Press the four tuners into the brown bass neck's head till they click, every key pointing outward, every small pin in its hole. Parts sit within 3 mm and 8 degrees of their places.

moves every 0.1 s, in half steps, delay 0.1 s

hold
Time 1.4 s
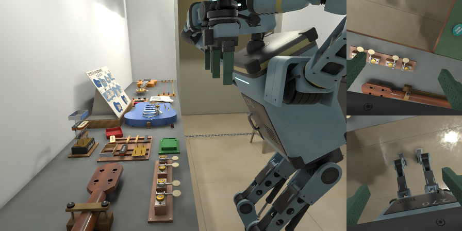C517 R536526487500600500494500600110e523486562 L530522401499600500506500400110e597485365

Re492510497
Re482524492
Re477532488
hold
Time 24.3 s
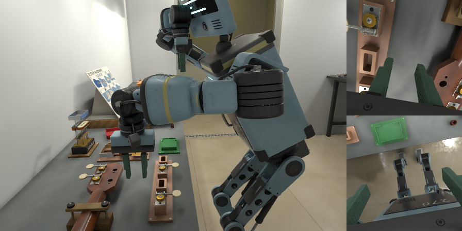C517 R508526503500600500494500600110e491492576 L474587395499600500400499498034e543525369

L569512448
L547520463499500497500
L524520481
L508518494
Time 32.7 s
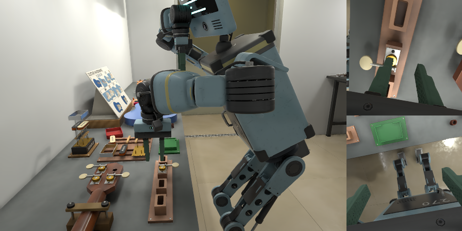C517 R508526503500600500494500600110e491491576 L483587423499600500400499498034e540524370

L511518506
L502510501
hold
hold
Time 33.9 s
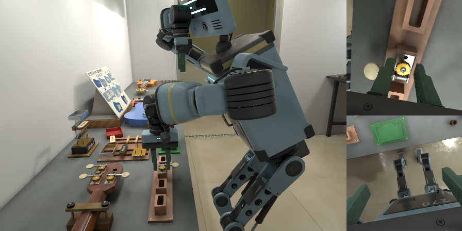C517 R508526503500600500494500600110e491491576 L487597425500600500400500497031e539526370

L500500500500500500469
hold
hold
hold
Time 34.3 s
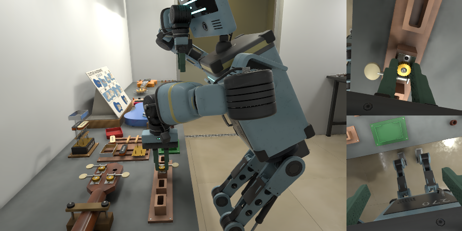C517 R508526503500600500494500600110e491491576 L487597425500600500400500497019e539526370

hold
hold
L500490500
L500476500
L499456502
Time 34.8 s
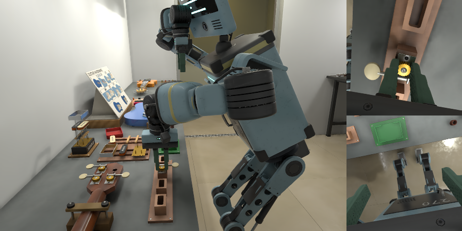C517 R508526503500600500494500600110e491492576 L487596425500600500400500497018e539526370

L494444500
L480442497
L461450495e479486512
L434470494498500499500
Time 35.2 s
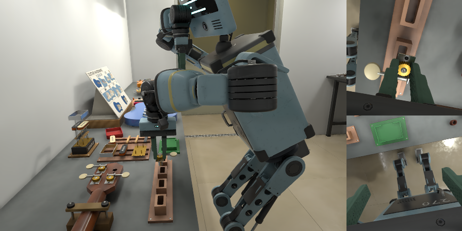C517 R508526503500600500494500600110e491491576 L485585425500600501400500497018e540522370

L412488492
L395498491
L389502489
L401504491e437500541
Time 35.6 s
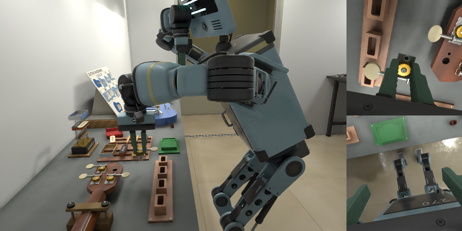C517 R508526503500600500494500600110e491492576 L467581423501600500400501497018e528518377

L422510492
L449520495
L473524497
L490522499
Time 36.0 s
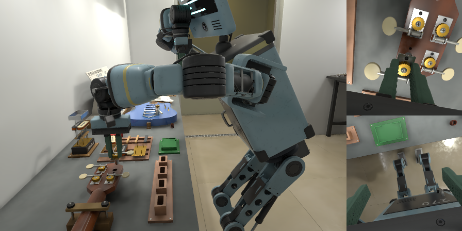C517 R508526503500600500494500600110e491492576 L450583421500600500400500497018e517519385

L496516499500498500500
hold
L500502500
hold
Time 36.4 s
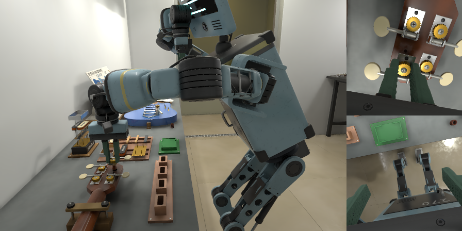C517 R508526503500600500494500600110e491492576 L448586421500600500400500496018e515520385

hold
L502502501
L504506501500502500500
L502512501
L500518500
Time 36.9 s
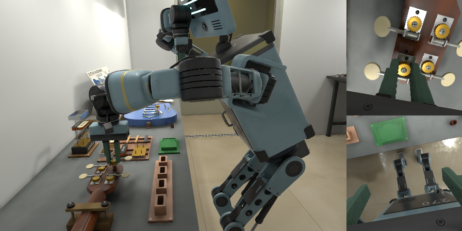C517 R508526503500600500494500600110e491492576 L449587421500600500400500497018e516520385

L502524501
L502526501
L500528500
L500530500
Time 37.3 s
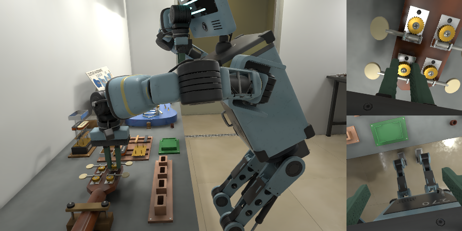C517 R508526503500600500494500600110e491492576 L449592421500600500400500497018e515522385

L502534501
L502544501
L502548501
hold
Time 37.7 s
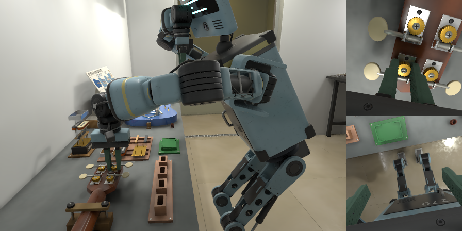C517 R509526503500600500494500600110e491492576 L448593421499600500400499496018e515522385

hold
L502542501
L502538501
L502520501
L502502501
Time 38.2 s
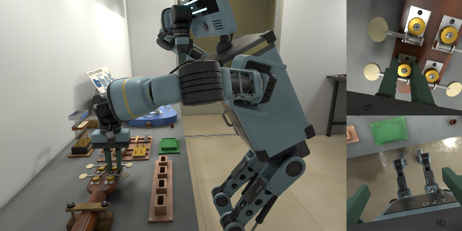C517 R509526503500600500494500600110e491492576 L449594421498600500400498496019e515523385

L502498501
L502496501
hold
hold
L500500500500500500500
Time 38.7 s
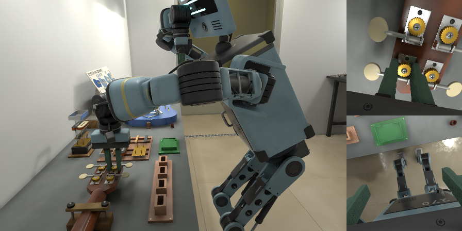C517 R508526503500600500494500600110e491492576 L449594421499600500400499496019e515522385

hold
hold
hold
L500500500500500500512
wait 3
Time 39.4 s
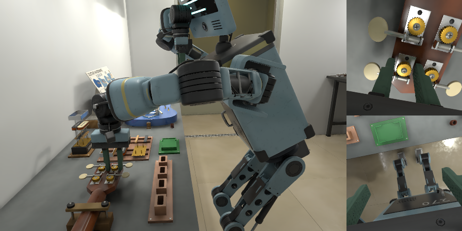C517 R508526503500600500494500600110e491492576 L449593421499600500400499496031e515522385

L500500500
L502488501501500498500
L502472501
L502450494
L508434484501500498540
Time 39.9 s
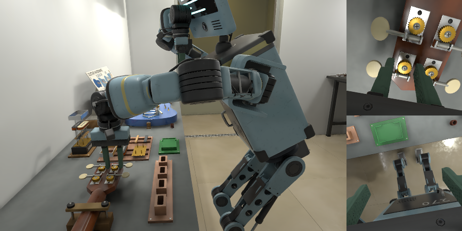C517 R508526503500600500494500600110e491492576 L449591421499600500400499496031e516521385

L516428467501500498540
L523430453500500500540
L525442447498500499540
L524456449498500499540
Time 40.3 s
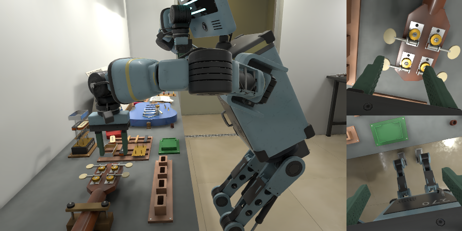C517 R508526503500600500494500600110e491492576 L452576415500600500400500496067e522516382

L520470460500500500528
L514482473
L507494486
Le499510497
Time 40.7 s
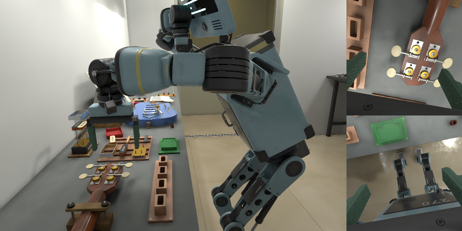C517 R508526503500600500494500600110e491492576 L457568406500600500400500496110e528514378

hold
hold
hold
hold
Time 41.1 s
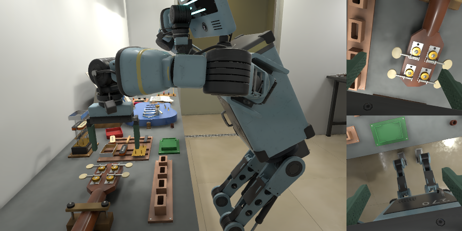C517 R508526503500600500494500600110e491492576 L457568405500600500400500496110e529516377

hold
hold
L500500500
hold
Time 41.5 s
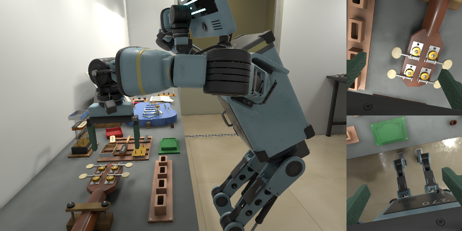C517 R508526503500600500494500600110e491492576 L457568406500600500400500496110e529516377

hold
hold
hold
hold
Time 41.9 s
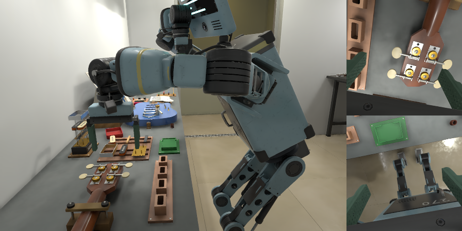C517 R508526503500600500494500600110e491492576 L457568406500600500400500496110e529516377

done
